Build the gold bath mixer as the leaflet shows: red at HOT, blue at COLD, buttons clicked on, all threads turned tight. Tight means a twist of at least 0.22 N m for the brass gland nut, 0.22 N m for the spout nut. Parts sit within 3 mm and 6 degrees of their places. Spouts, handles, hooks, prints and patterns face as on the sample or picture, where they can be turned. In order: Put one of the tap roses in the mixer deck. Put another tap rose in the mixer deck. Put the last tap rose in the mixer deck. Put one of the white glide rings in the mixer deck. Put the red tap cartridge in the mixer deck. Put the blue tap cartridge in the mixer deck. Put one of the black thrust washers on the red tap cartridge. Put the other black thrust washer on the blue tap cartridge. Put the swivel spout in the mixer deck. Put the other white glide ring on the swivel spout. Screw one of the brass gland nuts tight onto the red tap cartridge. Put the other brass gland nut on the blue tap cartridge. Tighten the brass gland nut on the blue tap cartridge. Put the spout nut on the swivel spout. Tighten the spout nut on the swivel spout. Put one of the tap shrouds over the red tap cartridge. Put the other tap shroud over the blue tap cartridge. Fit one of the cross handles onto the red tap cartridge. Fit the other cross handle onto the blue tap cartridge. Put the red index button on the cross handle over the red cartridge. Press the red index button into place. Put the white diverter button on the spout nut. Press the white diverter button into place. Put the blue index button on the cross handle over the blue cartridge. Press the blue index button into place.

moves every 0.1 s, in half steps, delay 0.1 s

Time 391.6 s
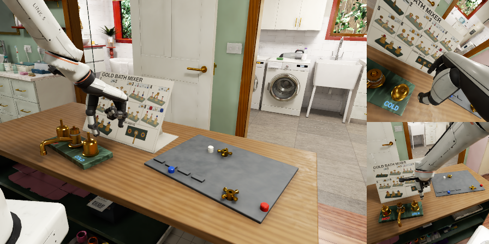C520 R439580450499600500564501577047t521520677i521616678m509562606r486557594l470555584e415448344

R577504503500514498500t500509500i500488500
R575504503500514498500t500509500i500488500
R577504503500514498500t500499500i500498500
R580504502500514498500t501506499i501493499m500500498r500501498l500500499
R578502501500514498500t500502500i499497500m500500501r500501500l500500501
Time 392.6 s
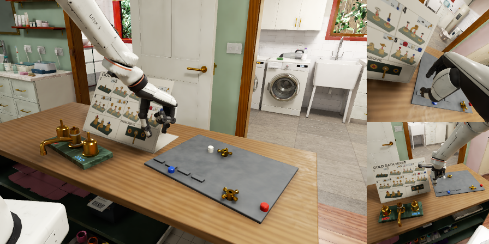C520 R482584452499600500582501558024t521534676i522597678m509561605r486557594l470555585e427454356

R577504503500514498500t500501500
R577502503500516498500
R575502503500514498500i499500500
R577504503500514498500
R577504503500514498500
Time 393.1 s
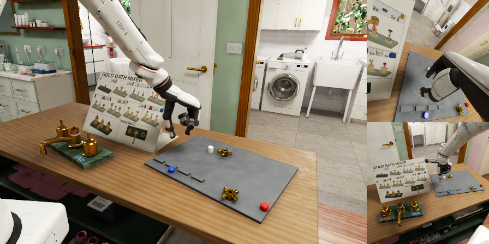C520 R503586453499600500589501546023t522535676i522598678m509561605r486557594l470555585e436459363

R575504503503512497500
R573506502501512496500
R575508503500512498500
R575510505500510498500
R573514502500510498500
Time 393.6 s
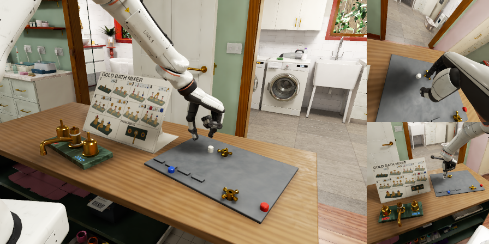C520 R524588454499600500593501536023t522535676i521598678m509561605r486557594l470555585e447467369

R569518501500510498500
R559520501501506496500
R549524501503504497500
R531528501
R512528501500502498500
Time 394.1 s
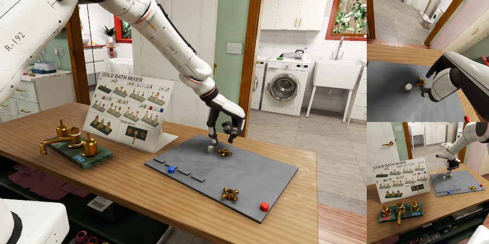C520 R541595455499600500595501530023t522535676i521598678m509561605r486557594l470555585e455476373

R502514500
hold
hold
hold
hold
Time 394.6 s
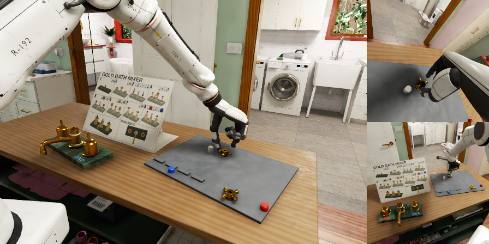C520 R542598455500600500596500529023t522535676i521598678m509561605r486557594l470555585e456477374

hold
R496498499
R494498499
hold
hold
R497508495500490500500t500501500i500499500
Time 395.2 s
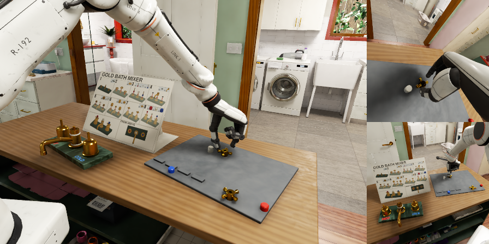C520 R542598456500600500596500529023t522535676i521598678m509561605r486557594l470555585e456477374

R497520495500482500500t500504500i500495500
R499528496500486500500
R498530498t500504500i500495500
R498518500t500504500i500495500
Ri500495500
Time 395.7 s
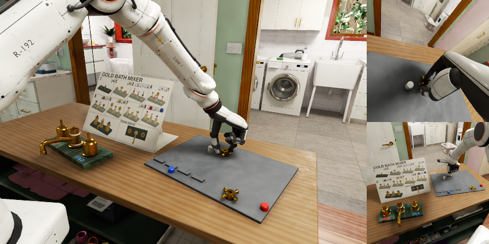C520 R541605455500600499592501538016t522540676i522593678m509561605r486557594l470555585e458479375

Rt499504500i500495500
Rt499504500i500494500
Rt500504500i501494500
Rt500501500i500497499
Rt501507498i501492497m500500497r500500498l500500498
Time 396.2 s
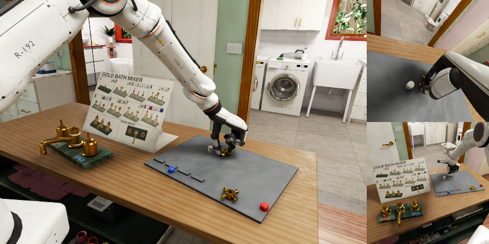C520 R542605455500600500592500538009t521543677i522587679m509561605r486557594l470555585e458479375

Rt502513496i502487496m500499495r500500496l501500496
Rt502516495i502486495m500500495r500500496
Ri502485496m500500495r500500496l501501496
R498494498m500500495r500500496l501501496
R497478497m500500496r500501496
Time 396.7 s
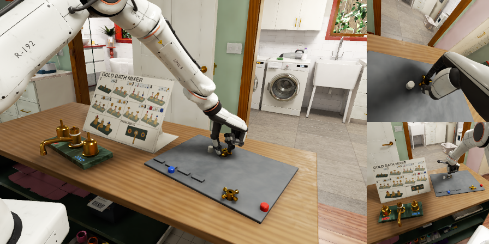C520 R542605455500600500592500538007t521545676i522585678m509562599r486557588l470556579e458479375

R496460499m500500496r500501496l500501497
R488436499t501515496m500500496r500501496l500501497
R476422499m500500496r499501496l500501497
R453418500500502500500m500500496r499501497l500501497
R432424501
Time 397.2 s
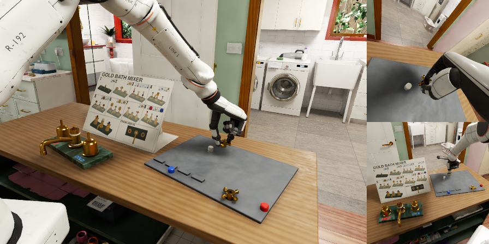C520 R538590455500600500593500538007t521545676i522586679m509562592r486558582l470558574e451470369

R416438501500504500500m500502498r500502498l500501498
R403454501
R395470501498504502500
R393480502498506502500
R393488502500506502500
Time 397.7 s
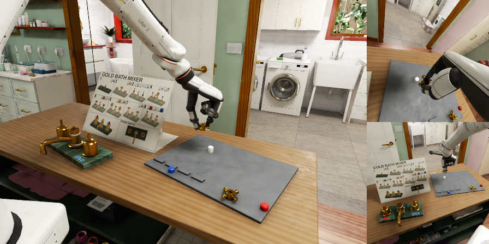C520 R514577456501600501594499534008t521545676i522586679m509564590r486560580l469559572e436459363

R391494502499506504500
R391498502497506503500
R390500504498506502500
R390500506500506502500
R391500508499508504500
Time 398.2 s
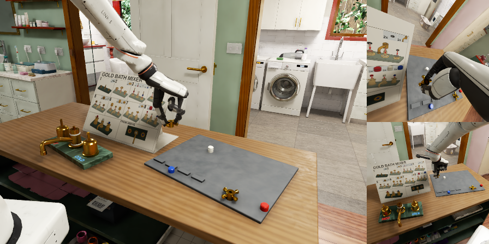C520 R484576457501600501596499528008t521545676i522586679m509564590r486560580l469559572e424455360

R393500511499508504500
R391500510500506502500
R393498513500506502500
R396498515498506502500
R393500519497506503500
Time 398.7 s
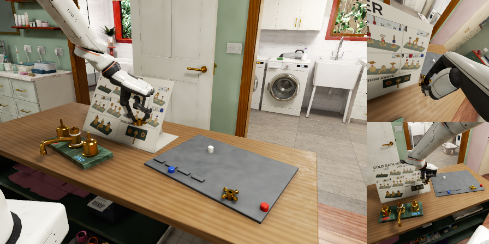C520 R455576461501600501598499522008t521545676i522586679m509564590r486560580l469559572e414455362

R393500519499506504500
R393500521500508502500
R397500522500508502500
R394500523500506502500
R398498524500506502500
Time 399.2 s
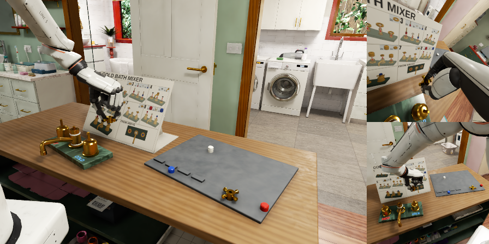C520 R426576467501600501599499515008t521545676i522586679m509564590r486560580l469559572e404459369

R398498526499506504500
R398500526499504504500
R397500528500504502500
R399498528500504502500
R404498525502504502500
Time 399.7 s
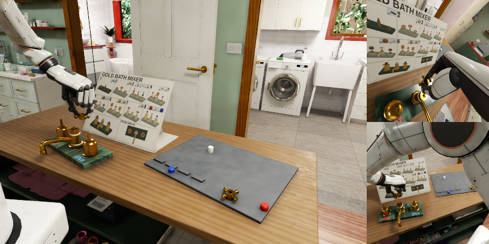C520 R398576474501600500600499509008t521545676i522586679m509564590r486560580l469559572e392468378

R411498523502504502500
R428502519
R450506513
R476504507
hold
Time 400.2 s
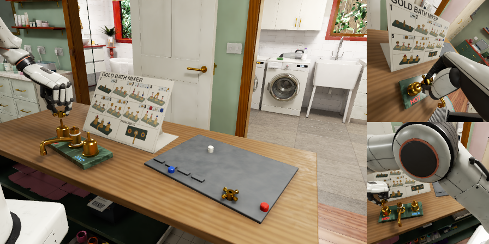C520 R378577480501600500600499507008t521545676i522586679m509564590r486560580l469559572e384476383

hold
hold
hold
hold
R505498497
hold
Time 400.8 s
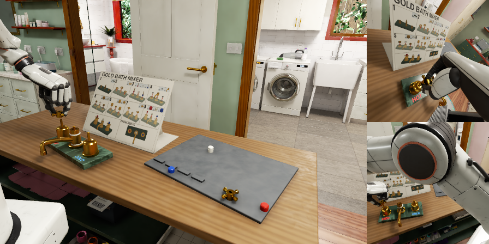C520 R378577480500600500600500507008t521545676i522586679m509564590r486560580l469559572e385476383

hold
R502498498500502500500
hold
hold
R502498498500504500500
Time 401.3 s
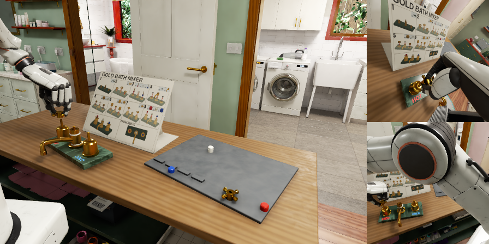C520 R378577480500600500600500506008t521545676i522586679m509564590r486560580l469559572e385476384

R502504498500514500500
R502508498500518500500
R500508498
R501506496
R503506497
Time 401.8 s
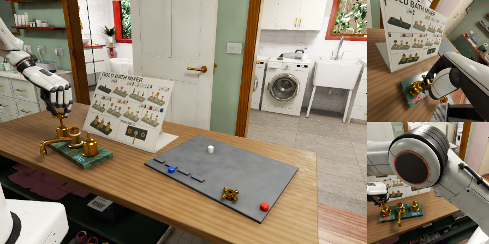C520 R378579480501600500600499497008t521545676i522586679m509564590r486560580l469559572e384479386

R502508498
R502506498
R500506498
R503506497
R503506497
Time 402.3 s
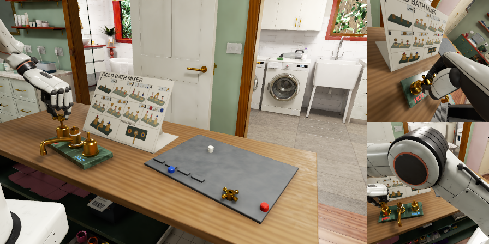C520 R378581480500600500600500497008t521545676i522586679m509564590r486560580l469559572e384480387

Rt502514497i503484495m500500499r499501499
hold
hold
R502498498
hold
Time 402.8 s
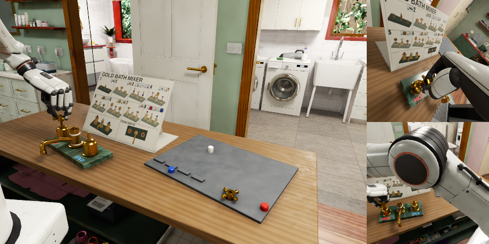C520 R378581480500600500600500497008t521545677i523585679m509564589r485561579l469559572e384480387

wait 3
R502502498t502522493i503479492l500500501
R500506498t502523492i503477491
R500510498
R502514498l501500500
R502518498t503523493
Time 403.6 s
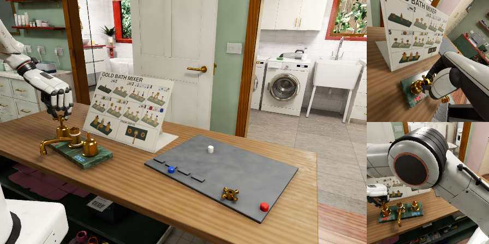C520 R378582480500600500600500497008t521545676i522585678m509564589r485561579l468559572e383480387

R503518497
R503518497
R503518497
R503520497
R503520497
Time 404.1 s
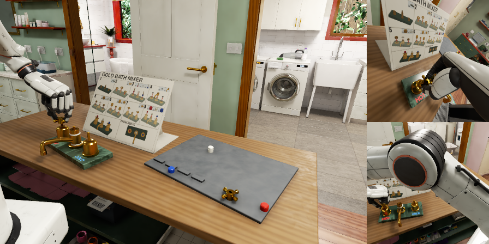C520 R378584480500600500600500497008t520545676i522585678m509564589r485561579l468559572e383481388

R502520498
R502520498
R503520497
R503520497
R503520497
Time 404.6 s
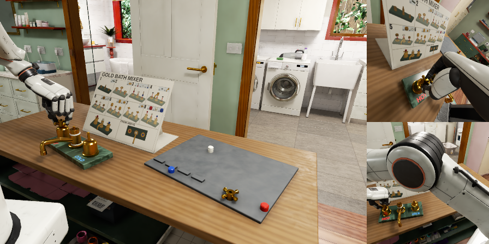C520 R378587480500600500600500497008t520545676i522585678m509564589r485561579l468559572e383483388

R503520497
R503522497
hold
hold
R502510498t504521494i504480493
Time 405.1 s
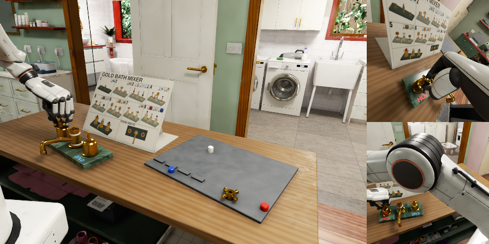C520 R378589480501600501600499497008t520545676i522584678m509564589r485561579l468559572e383483389

R502504498t503518495i503483494
R502500498t503516496i502485495
R502498498t503514497i502487496
Rt503513497i502488496
Rt503513497i502489497
Rt502512497
Ri501490497
Rt502511497
hold
Rt502508498i501492498
R500498498t501503499i501497499
R500496498t500499500i500501500l500500501
Rt500499500i500501500l500500501
R503494497t500498500i499502500l501500500
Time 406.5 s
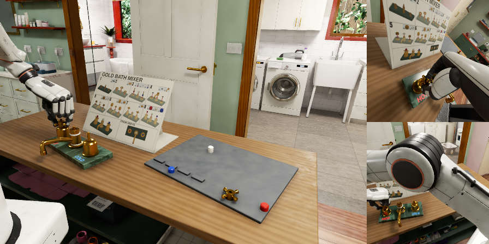C520 R378588480501600500600499497012t519542676i522587678m509564589r485561579l468559573e383483388

R503492497t500498500i499502500l501500500
R502490498t500495500i499507500m500499502r500499502l501499501
R500480498t501492500i500510500m500500503l500500504
R500466498t502494500i500508500m500498510r501497508l501499505
R502458498t502498500m500499506r500498505l502496506
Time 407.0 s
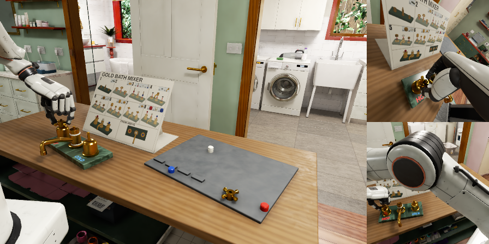C520 R378584480500600500600500497024t520534677i522597678m509563594r486559583l468559576e383481387

R503460497m499499510r501496506l502497507
R502476498m499500507r500498505
R500492498m500500507r500500503l500501504
Rr500500502l500500502
Rr500501502
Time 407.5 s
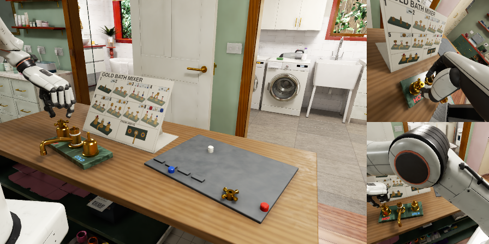C520 R378578480500600500600500497024t521535676i522598678m509561605r486556591l469556584e384479386

R505496497r500501502
R514488491r500501502
R529480482
R548478470
R566484462500502500500
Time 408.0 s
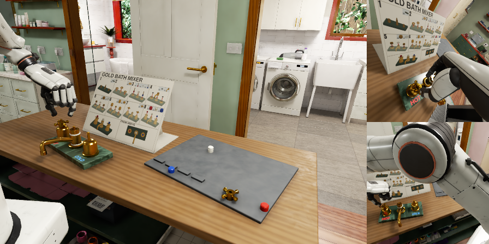C520 R384575476500600500600500497024t521535676i522598678m509561605r486557593l470555584e387474382

R582488455500504500500
R590490449500504500500
R592494445500504500500
R594496446498504498500
R594496446498506498500
